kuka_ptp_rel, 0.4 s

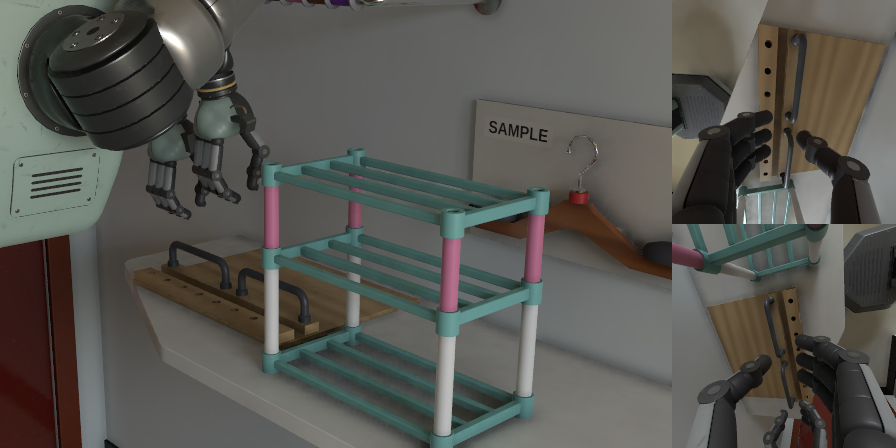R joints 121 -9 -108 95 -69 17 21, 471 112 245, 22 -4 -98, -97 11 -22, 27, tips 0 -23 145, 23 21 146, 0 22 146, -23 21 146. L joints 120 55 -126 122 -66 -2 -27, 498 291 179, 21 -1 -98, 98 0 21, 28, tips 0 23 145, 23 -22 147, 0 -22 146, -23 -22 147. Torso joints 806. Base. Camera -411 -1058 593, 66 71 -27, 74 -68 2

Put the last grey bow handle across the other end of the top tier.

R: PTP_REL {A1 -8.17, A2 -9.24, A3 -9.85, A4 -12.00, A5 2.17, A6 -2.60, A7 -7.18}
R: GRIP(28.1)
L: PTP_REL {A1 -8.37, A2 9.11, A3 3.56, A4 -5.61, A5 1.31, A6 -5.37, A7 -13.91}
L: GRIP(27.8)
